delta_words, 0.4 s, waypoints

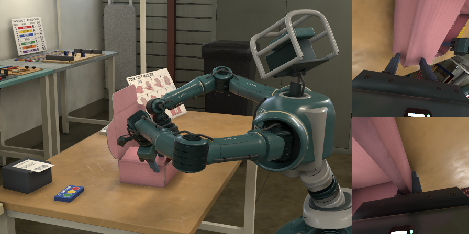R 9 633 1824, 38 92 -10, 30 -2 95, 9. L -52 572 1598, 26 80 54, 23 -60 77, 52. Base. Camera 660, 0 25 97, 100 -1 0

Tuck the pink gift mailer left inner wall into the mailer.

R right 3 down 9 tipright 3 close 1 L down 13 away 9 tipnear 18 cw 4 tipright 2 open 1 B500500500
